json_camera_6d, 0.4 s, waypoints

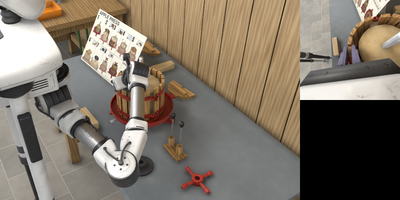R -123 -55 1446, -38 20 90, 84 -34 42, 12. Base. Camera 1048, 0 -79 -61
{"arm": {"position": [-0.123, -0.055, 1.446], "rotation": [-0.390, -0.920, 0.041, 0.840, -0.338, 0.425], "gripper": 0.012}, "base": [0.000, 0.000, 0.000]}

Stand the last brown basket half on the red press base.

{"arm": {"position": [-0.114, -0.061, 1.451], "rotation": [-0.396, -0.918, 0.038, 0.835, -0.342, 0.431], "gripper": 0.000}, "base": [0.000, 0.000, 0.000]}
